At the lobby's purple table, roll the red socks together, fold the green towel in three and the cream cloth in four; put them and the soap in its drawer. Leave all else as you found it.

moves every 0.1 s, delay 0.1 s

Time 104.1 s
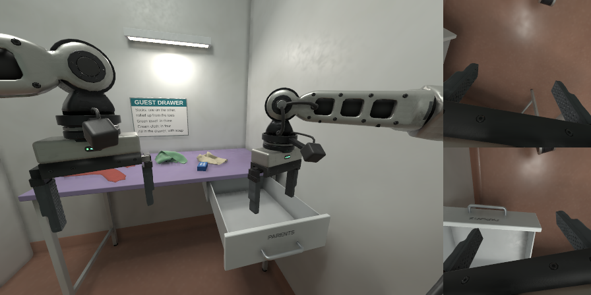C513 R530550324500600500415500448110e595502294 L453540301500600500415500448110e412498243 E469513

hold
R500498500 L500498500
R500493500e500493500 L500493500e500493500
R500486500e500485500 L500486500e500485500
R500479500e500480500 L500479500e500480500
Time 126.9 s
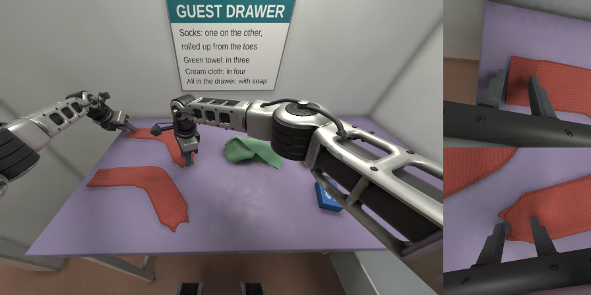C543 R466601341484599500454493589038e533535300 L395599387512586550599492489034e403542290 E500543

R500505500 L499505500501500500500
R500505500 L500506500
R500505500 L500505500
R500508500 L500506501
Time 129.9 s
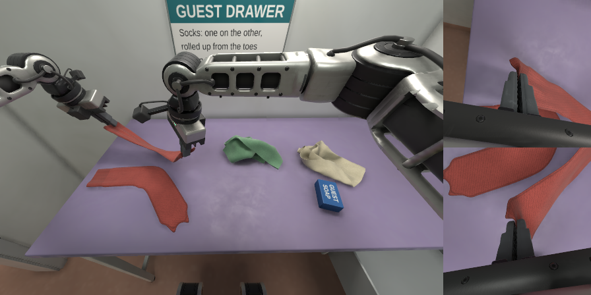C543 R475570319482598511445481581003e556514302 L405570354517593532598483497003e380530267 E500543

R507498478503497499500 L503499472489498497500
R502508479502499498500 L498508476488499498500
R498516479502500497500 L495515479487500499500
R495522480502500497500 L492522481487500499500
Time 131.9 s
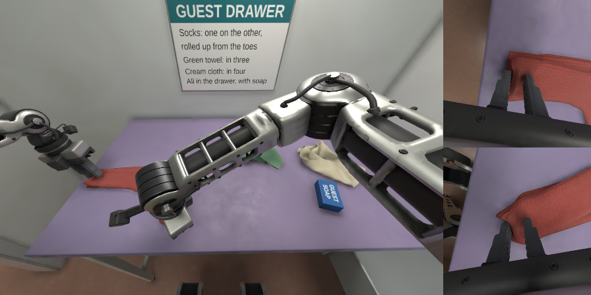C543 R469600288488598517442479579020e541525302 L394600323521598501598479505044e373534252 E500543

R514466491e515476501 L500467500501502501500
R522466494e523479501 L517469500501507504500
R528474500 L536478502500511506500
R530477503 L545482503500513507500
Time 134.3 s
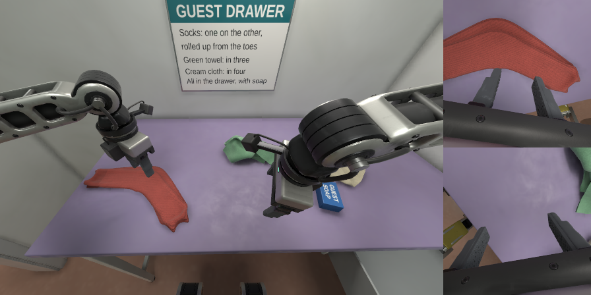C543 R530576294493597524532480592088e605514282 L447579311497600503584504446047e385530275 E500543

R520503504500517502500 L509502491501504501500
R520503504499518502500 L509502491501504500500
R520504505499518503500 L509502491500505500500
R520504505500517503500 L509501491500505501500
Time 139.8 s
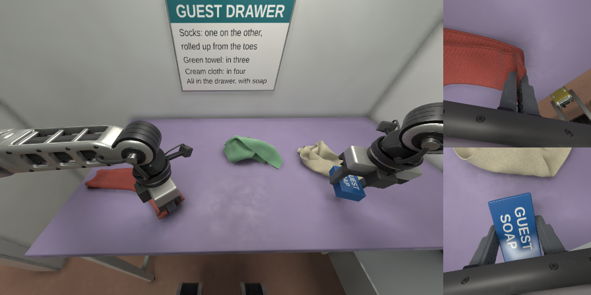C543 R584581304505598520596500474051e629527238 L466592294507599491560489421004e391537281 E500543

R527486492500496500500 L496492504491499493500
R534493490500495500500 L495496505493500495500
R540498488500494500500 L494500507494500496500
R544503486500493500500e496512465 L493501508494499496500
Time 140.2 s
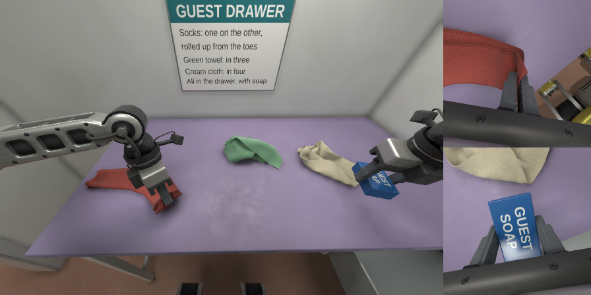C543 R597575300503598520598501480051e629530224 L464589296517596478558472424004e388537278 E500543

R546505486500493499500e495514468 L493502508495499495500
R546505486500494499500 L493503508495500495500
R545506486500494499500 L493503508494500496500
R543507487500493500500 L493503508494500496500
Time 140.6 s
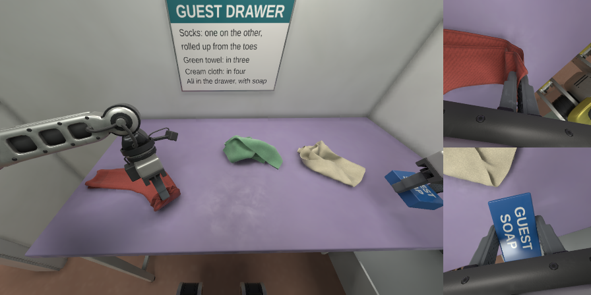C543 R618577294502598520599501490051e627535211 L461590300524592470556462427004e387539276 E500543

R540509488500493500500 L494505508495500496500
R534512490500495499500e497504491 L494506508495499496500
R529516491500496499500e497506493 L494506507494499496500
R524518493 L493507507494500495500
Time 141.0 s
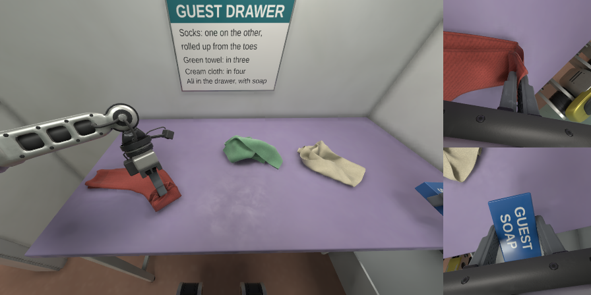C543 R634582289500598520600500499051e625536206 L458592303530588463554452431004e387540276 E500543

R519521494 L494509507494500495500
R514524495 L494510507494500496500
R511526497 L494510508494500496500
R510527497 L494510508494500495500
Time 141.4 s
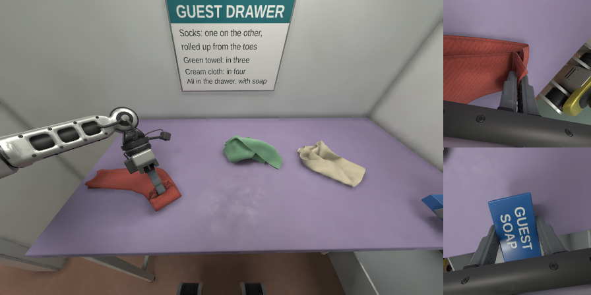C543 R642592286500598520600500500051e625536205 L455596306536582454551442436004e389544277 E500543

R509525497500500500519e500503501 L494509506495500495518
R505514498 L497506503497499497500
R502504499
L500502501500500501500
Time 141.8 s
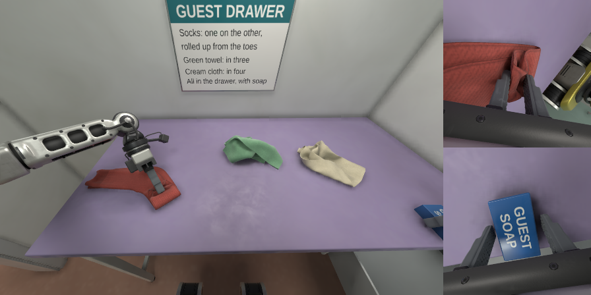C543 R645601285500598520600500500070e625537205 L453599309541576450547435440022e390545278 E500543

R500497500 L499500501501500502500
R500485501 L495492505506500505500
R499473501 L492484509511501508516
R497469501 L494481508513501510500
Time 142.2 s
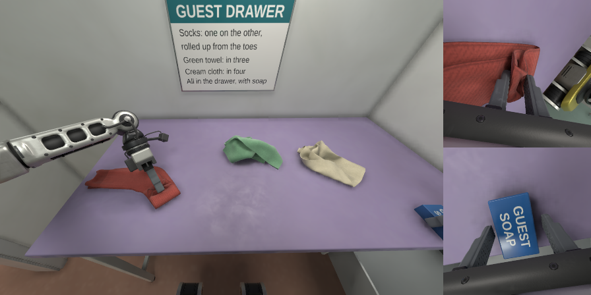C543 R645596285500598521600500500070e625536205 L452596310536581454550442436022e389542277 E500543

R494472502 L498483503512500510500
R491477503e500503501 L502487497512500510500
R487480505 L506490493513500510500
R486482505 L508492490513500510500
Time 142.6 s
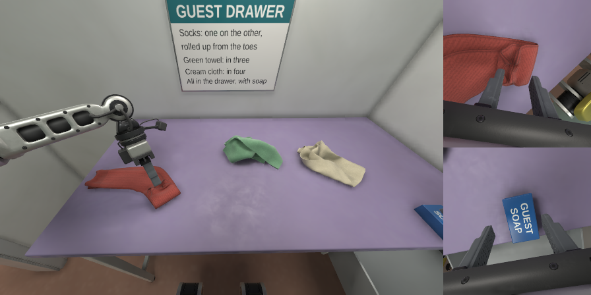C543 R642585286500598521600500500070e625537205 L452590310523593471557463427038e387537276 E500543

R486483505 L509492489512500510500
R485482505 L509492489512500510500e503489505
R485482506 L509493488512500510500
R486483505 L509493489512500510500
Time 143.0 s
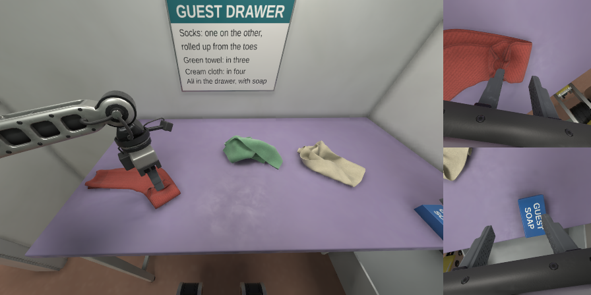C543 R636577288500598520600500500070e626536207 L455586306507599490561488422038e388533278 E500543

R485483505 L509493489512500510500
R485482506 L509492489512500510500
R486484505 L508493489511499509500
R492490503 L505496494507500505500
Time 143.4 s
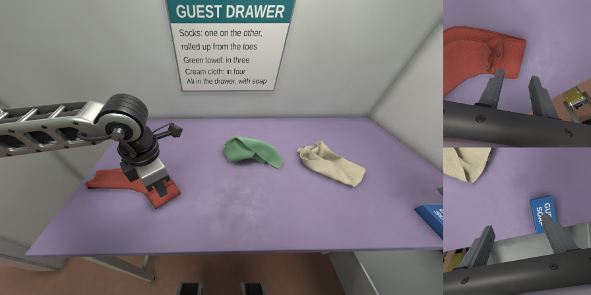C543 R629569291500598520600500500070e627534211 L459583301492599509561512422038e393530284 E500543

hold
L500500500500500500500
hold
L500503501
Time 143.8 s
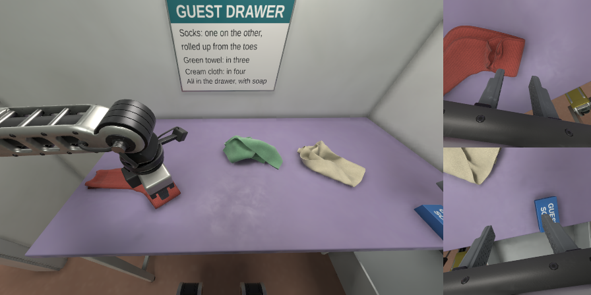C543 R628567291500598520600500500070e627534211 L460582300489599514561517423038e394530285 E500543

L498519505
L496535510500499500500
L496538510
L497531507
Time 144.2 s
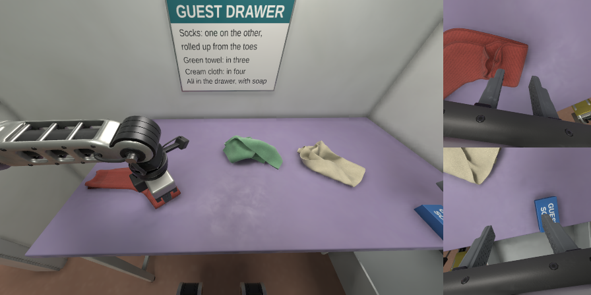C543 R628567291500598520600500500070e627534211 L459594303489599513562517423038e394536284 E500543

L499523503
L500517501
L500509500
hold
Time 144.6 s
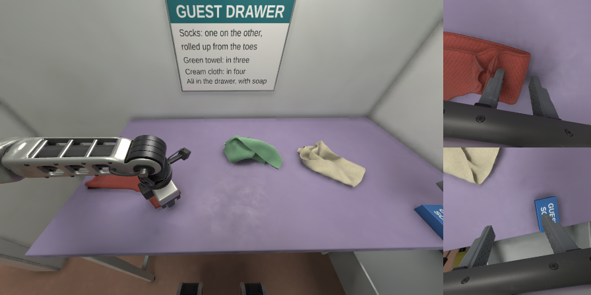C543 R628567291500598520600500500070e627534211 L459602304489599513562517423038e394540283 E500543

hold
L500501500500500500462
hold
hold
hold
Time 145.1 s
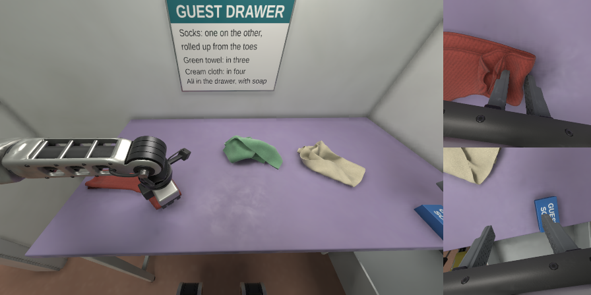C543 R628567291500598520600500500070e627534211 L459602304489598514562518423006e394540283 E500543

hold
L500502499
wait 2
L496492502494500496500
L492482506488500491500
L490478508486500489500
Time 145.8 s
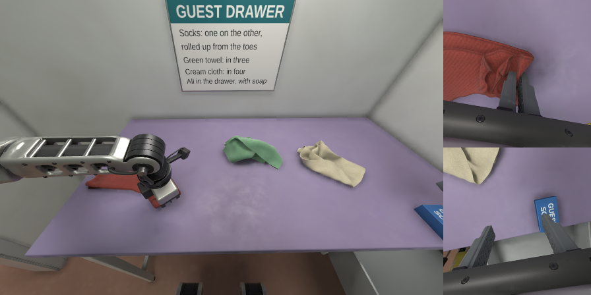C543 R628567291500598520600500500070e627534211 L457599305493599508562510423005e391537281 E500543

L491479508487500490500
L490483510487500490500
L488487511487500490500
L486493512487500489500e495496495
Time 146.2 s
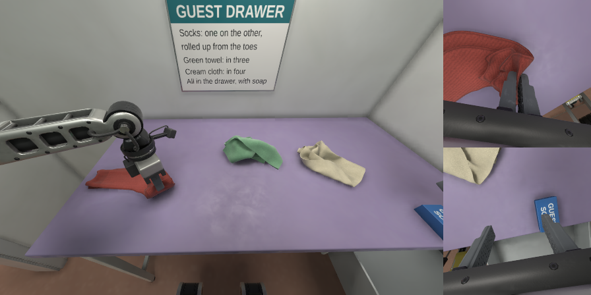C543 R628567291500598520600500500070e627534211 L454591308507599490562487423005e387535277 E500543

L485499514487500489500e499499499
L484503515487500490500e502507501
L484507515487500490500e505510504
L485511514488500490500e508509508
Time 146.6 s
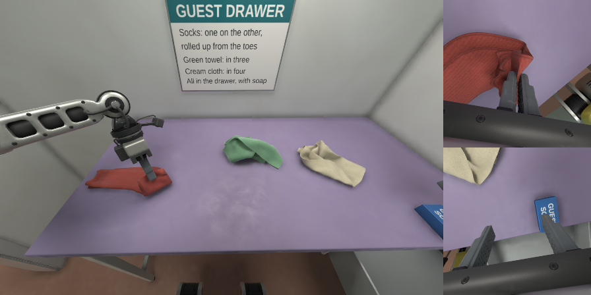C543 R628567291500598520600500500070e627534211 L446590315525591468557459429005e387537277 E500543

L486514513489501491500
L487516512489501491500
L488516511490500492520
L493510507494500495500
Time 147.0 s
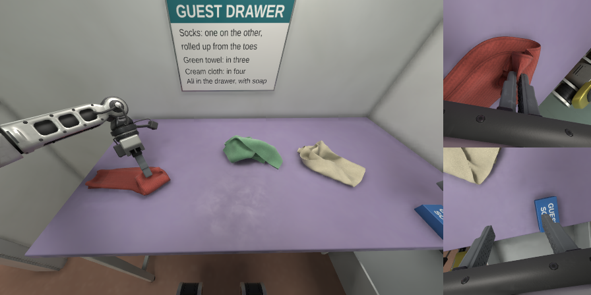C543 R628567291500598520600500500070e627534211 L441596320536581454550441437005e391540281 E500543

L498503502498500499500
hold
L499499501501500501500
L496492505506500505500
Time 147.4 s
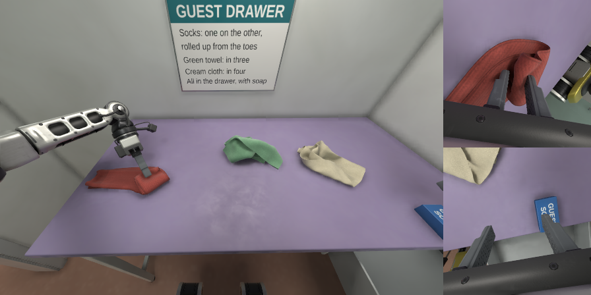C543 R628567291500598520600500500070e627534211 L439598322540577449548436440025e394542283 E500543

L493483508511499509519
L494480508513499510500
L498484505513500510500
L503488499513500510500
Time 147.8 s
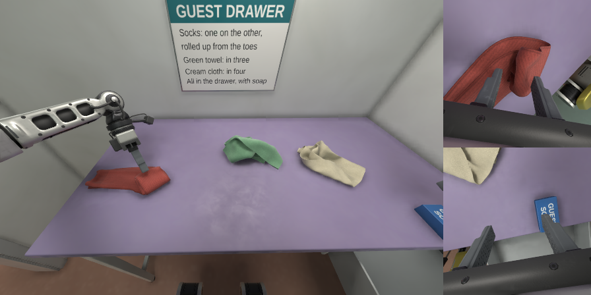C543 R628567291500598520600500500070e627534211 L437591325529588463555453431044e390536280 E500543

L507490494513500511500
L509492492513500511500
L510493491513500510500
L510493490513500510500
